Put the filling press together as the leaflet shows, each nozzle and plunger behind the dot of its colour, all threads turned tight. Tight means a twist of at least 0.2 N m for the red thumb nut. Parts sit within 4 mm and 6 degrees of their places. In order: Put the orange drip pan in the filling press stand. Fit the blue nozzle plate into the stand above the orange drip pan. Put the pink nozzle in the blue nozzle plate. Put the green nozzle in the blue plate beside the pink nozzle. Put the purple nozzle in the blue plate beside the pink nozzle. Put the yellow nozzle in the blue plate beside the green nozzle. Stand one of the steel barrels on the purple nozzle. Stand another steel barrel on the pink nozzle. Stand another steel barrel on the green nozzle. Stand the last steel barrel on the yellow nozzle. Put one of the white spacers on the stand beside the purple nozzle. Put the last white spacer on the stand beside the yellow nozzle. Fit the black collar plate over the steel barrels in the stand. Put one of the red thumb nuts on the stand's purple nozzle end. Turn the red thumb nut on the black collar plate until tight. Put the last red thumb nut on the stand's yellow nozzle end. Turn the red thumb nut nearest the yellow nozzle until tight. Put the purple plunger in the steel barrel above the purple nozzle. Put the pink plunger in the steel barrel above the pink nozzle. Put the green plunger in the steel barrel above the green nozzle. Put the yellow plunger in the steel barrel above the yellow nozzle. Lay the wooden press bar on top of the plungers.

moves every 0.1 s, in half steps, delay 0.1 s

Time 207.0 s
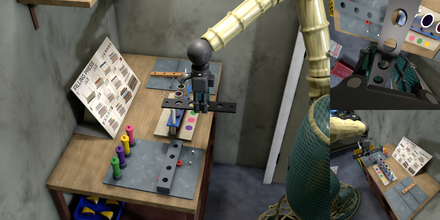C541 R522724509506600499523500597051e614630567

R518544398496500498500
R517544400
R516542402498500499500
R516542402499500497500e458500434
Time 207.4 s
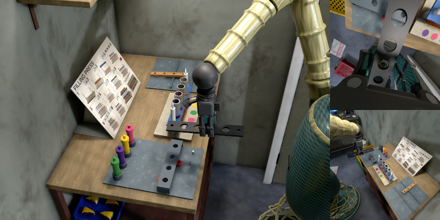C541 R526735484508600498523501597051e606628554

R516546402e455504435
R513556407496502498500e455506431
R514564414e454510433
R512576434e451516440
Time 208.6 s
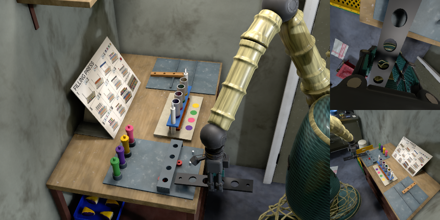C541 R532769452510599497524501597051e583634523

hold
hold
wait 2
R500516500
R497532501
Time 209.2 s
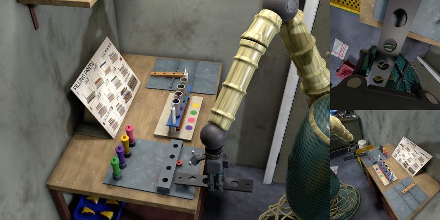C541 R531770452510599497524501597051e583634523

R485530503
R474518506
R466508509
R460502511
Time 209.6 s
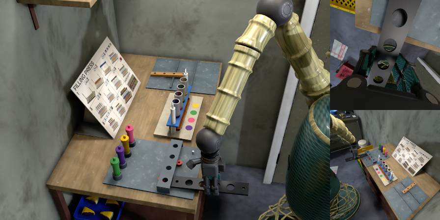C541 R527775453510599497524501597051e579636522

R458500511e478516511
R458500511e478516511
R457498509e480514508
R461498509e482514504
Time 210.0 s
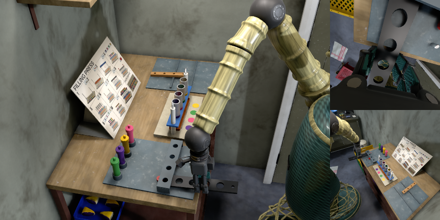C541 R518775455510599496524501597051e574640524

R468498508e487510502
R478500507e490508502
R490500502
hold
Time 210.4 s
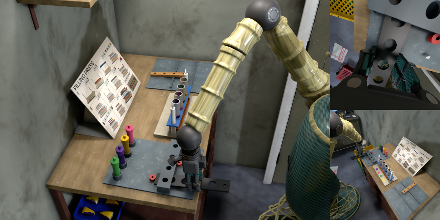C541 R512775457510599497524501597051e571642525

hold
hold
R523498494
R550496488
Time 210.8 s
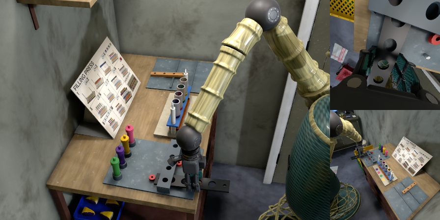C541 R512775456510599497524501597051e571642525

R568496484
R573496482e534478491
R562496486e527482496
R546488490e524484502
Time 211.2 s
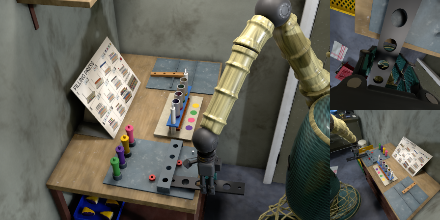C541 R527775453509600497524501597051e578637522

R523462494499500497500
R506438501498500495500
R496428516497500485500
R494428528494500477500
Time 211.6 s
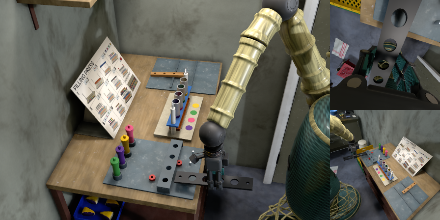C541 R531765453512599496524501597051e584634525

R490428536492500468500e476526587
R488430539492500464500e466536584
R486440543492500464500e464540572
R489452542492500464500
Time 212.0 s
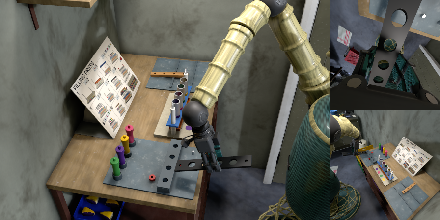C541 R529750461535593490524501597051e580638543

R489468542492500464500
R489482542492500464500
R487496541492500464500
R489504537492498464500
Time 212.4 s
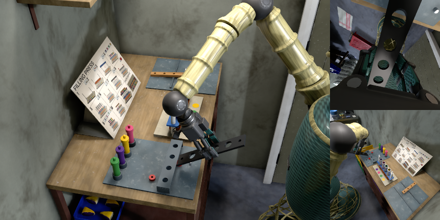C541 R527743470558580485525501597051e572647554

R493506530493498471500
R494504524495500479500
R496502516498500487500
R498502508499500493500
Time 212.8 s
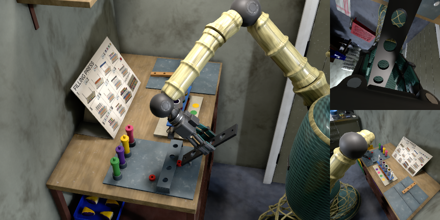C541 R525744476572567481524501597051e564656560

R499500502500500496500
hold
hold
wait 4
R501518498e493510505
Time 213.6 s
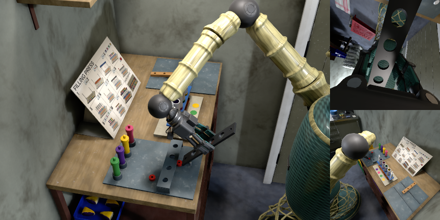C541 R525745477574564481524500597051e563658561

R503534499e486516504
R503536499500500504500e493508501
R505528498502500510500e505494498
R509520496503500515500e513486498
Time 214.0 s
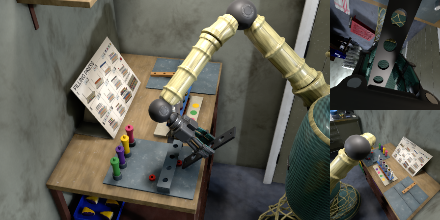C541 R525751477574565481524501597051e561660561

R508514498505500516500
R507512499505500516500
R508514498503500515500
R508514498503500515500
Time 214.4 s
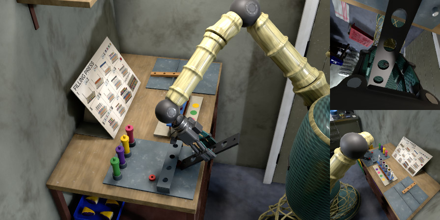C541 R527754477567572483524500597051e564656560

R507514499503500515500
R507512499503500515500
R508512498505500516500
R508514498506500514500
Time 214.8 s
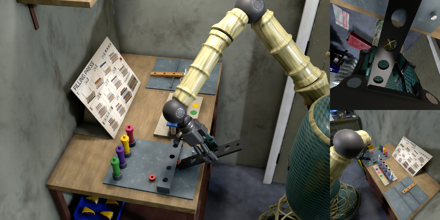C541 R529758476557581485524501597051e569652559

R506514497504500514500
R504514497503500515500
R503514499503500515500
R500514500503500515500
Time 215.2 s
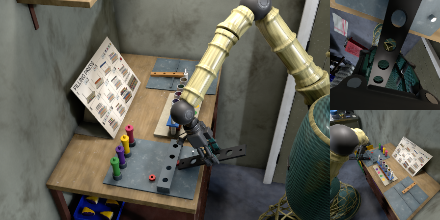C541 R530761476547587488524500597051e572648556

R495516502503500515500e513488493
R492516502503500515500e511488492
R495516502503500515500e512486486
R490518502505500516500e512486482
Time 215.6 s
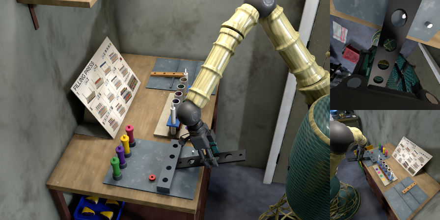C541 R529765476537592490524501597051e575645554

R485518503505500516500
R477518506503500515500
R471516507503500515500
R464514508504502514500
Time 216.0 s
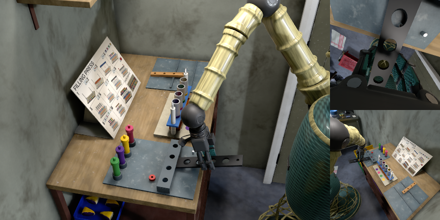C541 R526769477526596493524501597051e577642550

R461512509503500511500
R469510506501500507500
R478506507502500505500
R489502503
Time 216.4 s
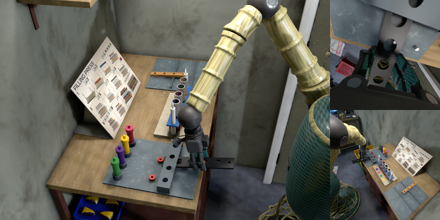C541 R518772478518598495524501597051e576642547

hold
hold
hold
hold
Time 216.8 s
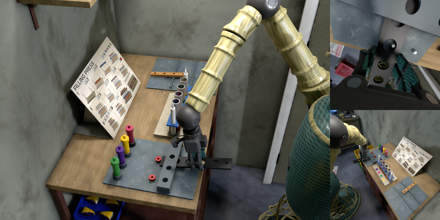C541 R517773479517598495524500597051e576642546

R500480500
R500462500e518490514
R500448500e523488517
R500440500
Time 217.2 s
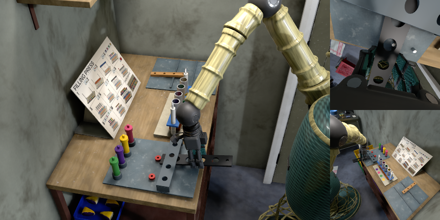C541 R517768479518598495524501597051e577641548

R499442497
R499454497
R500470500
R500482500
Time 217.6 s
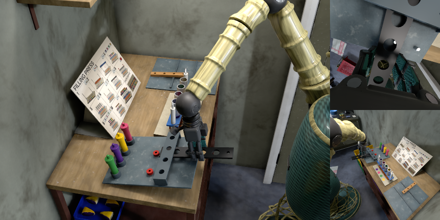C541 R517758479518598495524501597051e583638549

R500490500
hold
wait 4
R498492504500498504500
R495486509500492504500e510494503
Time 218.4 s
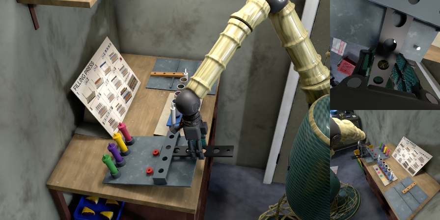C541 R517756479518598495524500597051e583638550

R492480516500486504500e516490500
R488474523499482506500e524484497
R488466527498478508500e531482496
R488458532500474509500e536478496
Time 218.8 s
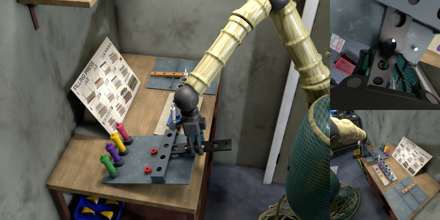C541 R516753482518598495516502599051e586637551

R487454536501470507500e536480496
R485450542499466506500e538480497
R486448543497464505500e540480497
R487446545496464507500e542480498
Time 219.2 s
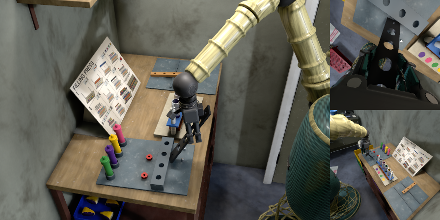C541 R512743490514599497491504600052e594632551

R490446544500464509500e548478496
R495448543499466506500e540482497
R494450540497466505500e538484497
R495450538498468504500e535486498
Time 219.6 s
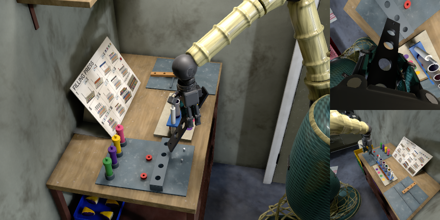C541 R510731500509600498464505593051e603628552

R499454536498470504500e533490497
R501460528498474504500e528492499
R501466523499480502500e523492499
R501474519499486502500e517494498
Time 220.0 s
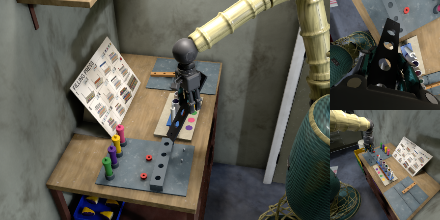C541 R510723507507600498445506584051e611626552

R501484512499490502500e510496498
R500492504e505498498
R500496500500498500500e501500498
R500500500
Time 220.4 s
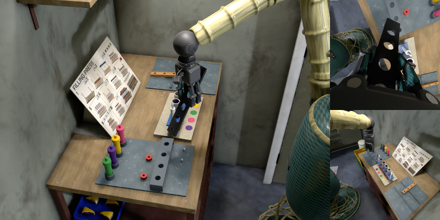C541 R510718511506600498437506578051e614625552

hold
hold
hold
R492504523500492500500
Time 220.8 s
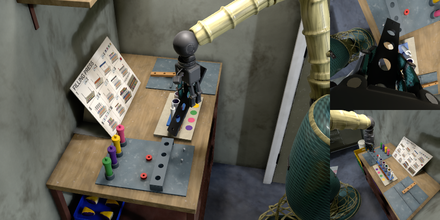C541 R510718511506600498437506577051e614625552

R484510551499484502500
R475516577499478502500
R469518592501472503500
R468520594502470505500
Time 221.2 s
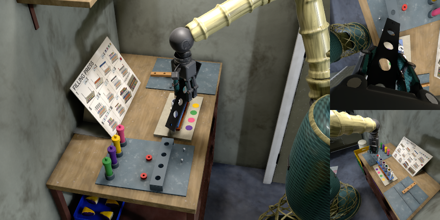C541 R506720524506600498427506568051e612628560

R469520597502470505500
R468520598500468504500
R467520600501468503500
R467522596501470503500
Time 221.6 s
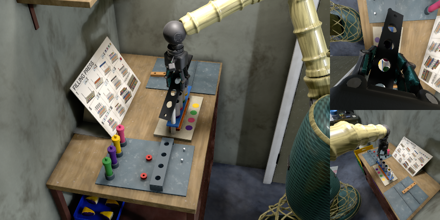C541 R499725545504600498412505547052e609635575

R459520598504480509500e494534554
R463514591506490510490
R478504572504494509500
R489504537503494506500
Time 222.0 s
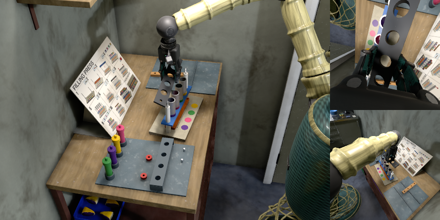C541 R492729565502600499404503529049e605644589

R492500514503496504500
R495500504
hold
R501498498
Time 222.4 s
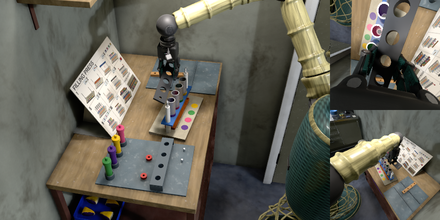C541 R491730568500600500404500526048e606646591

hold
hold
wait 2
R497484501
R494472506500502500500
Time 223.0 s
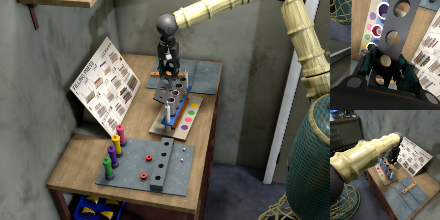C541 R491730568500600500404500527048e606646591

R499476515499512502500
R504486522499520502500
R509488530499526502500
R510488532499532502500
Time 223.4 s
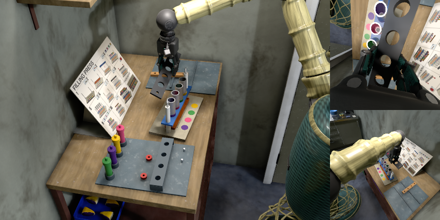C541 R491725572499600499406499534048e607645591

R511486535501534503500
R511486535501534503500e523492503
R511486535500532504500e522494505
R510488537498532504500
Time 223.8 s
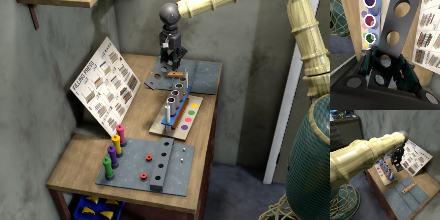C541 R493723579497600499418498557048e612643591

R511488535499534502500
R511490535501534503500
R511494535501532503500
R512502536498532504500
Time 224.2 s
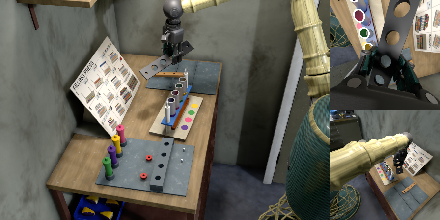C541 R495721588495600500435497576048e616641590

R512514536498534504500
R513520534498534504500
R514528533498532504500
R516536534498532504500
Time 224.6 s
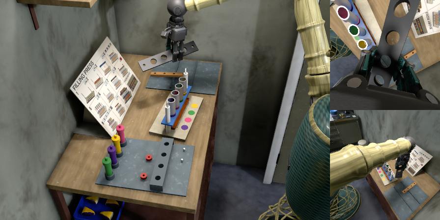C541 R498723596492600500457497590048e619640589

R516542534498534504500e508504506
R514542533496532503500
R514542533496532503500
R515542535498534504500
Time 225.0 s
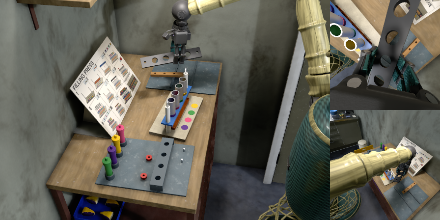C541 R501733603490599499481499598048e621640591

R516544534498532504500
R515548531498532504500
R514564530498530504500
R512582524497526501500
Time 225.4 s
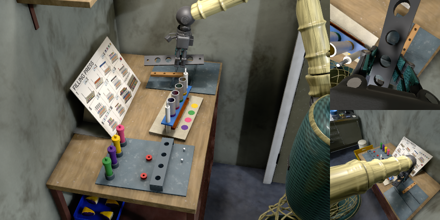C541 R505743611487599500507501600048e621640591

R508596515499518502500e471520516
R503596506499508502500
R503582499
R501562498
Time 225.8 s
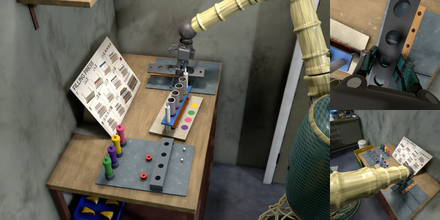C541 R506764615486599500521503598048e615644594

R500540496502500501500
R501522498
R501508498
hold
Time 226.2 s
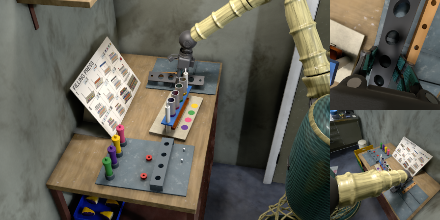C541 R506774615486599500521502598048e610647595

hold
hold
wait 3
R500508500500502500500
R500518500503502499500
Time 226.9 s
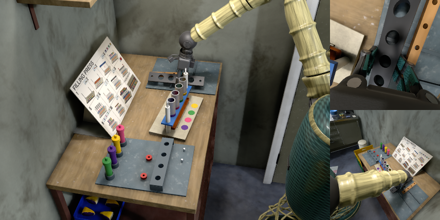C541 R506774615486599501521502598048e610647595

R498520499
R499514497
hold
hold
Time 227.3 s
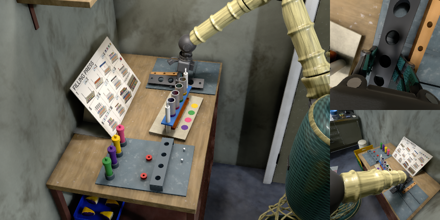C541 R506778615487599502522501598048e607648594

hold
hold
R500500500500500500510
R500500500500500500504
hold
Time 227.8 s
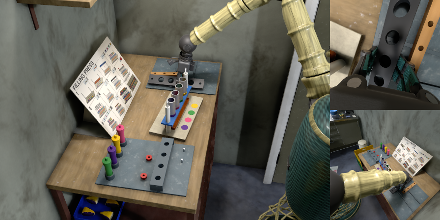C541 R506778615486599502522501598049e607648594

hold
hold
hold
R501498498500500500508
hold
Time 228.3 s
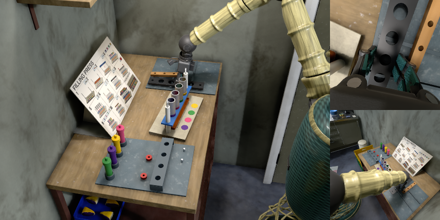C541 R506778615486599502522501598052e607648594

hold
hold
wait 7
R496500500499500497500
R491500500498500492500
